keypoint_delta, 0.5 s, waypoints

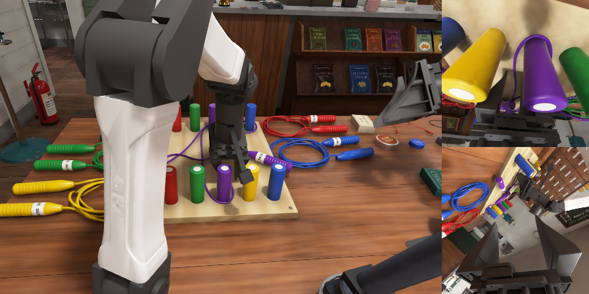R 348 257 516, -93 35 13, -31 -54 -78, 75. L 32 399 497, 1 97 26, -100 3 -8, 30. Camera 416, 2 54 84, 100 -4 0

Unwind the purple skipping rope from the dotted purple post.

L499503500519499501467502497
